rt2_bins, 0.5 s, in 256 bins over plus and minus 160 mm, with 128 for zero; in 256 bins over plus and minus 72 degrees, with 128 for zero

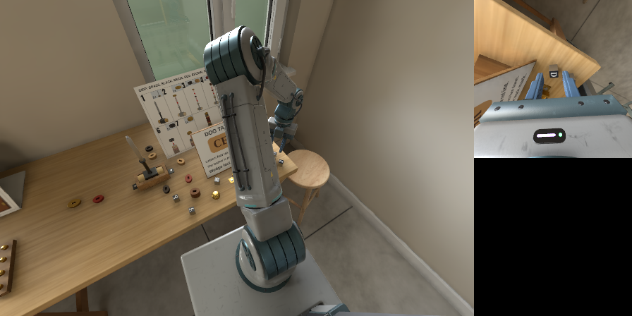R 403 -253 51, -14 16 -98, -76 -64 0, 36. Camera -9 118 667, 55 -26 -79, -42 -91 0

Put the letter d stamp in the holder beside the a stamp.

0 125 129 113 128 128 128 172
